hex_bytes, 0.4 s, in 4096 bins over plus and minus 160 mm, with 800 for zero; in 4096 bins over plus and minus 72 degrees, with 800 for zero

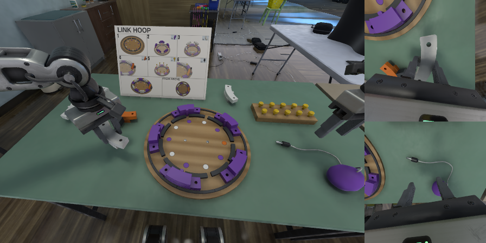R 400 285 229, 1 100 0, 99 -1 12, 54. L -213 329 252, -1 100 0, -63 -1 -77, 35. Base. Head 2 47. Camera 417, 0 73 68, 100 0 0

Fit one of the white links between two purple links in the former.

800800800800800800829CD95F480980480198FC56800800800800800
